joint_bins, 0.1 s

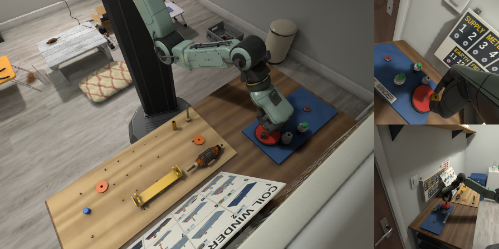R joints -32 23 97 0 -83 0, 605 350 97, -1 -1 -100, 85 53 -1, 11, tips 20 36 148, 21 77 150, 8 54 76, -13 52 67. Torso joints 697. Base. Camera 902 35 673, -54 9 -84, 23 97 -5

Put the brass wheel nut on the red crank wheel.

127 128 124 127 132 129 0 128 128 128 128 128 128 128 128 128 128 128 128 128 128 128 128
